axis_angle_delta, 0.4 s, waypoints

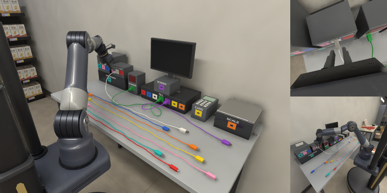R 581 398 170, 47 0 -88, -1 -100 -1, 26. Base. Camera -187 -618 551, 67 60 -44, 67 -74 0

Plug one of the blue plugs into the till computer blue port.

position: -9.0 -3.8 1.8; rotation: -0.02 0.04 -1.00 8.8; gripper: 2.9
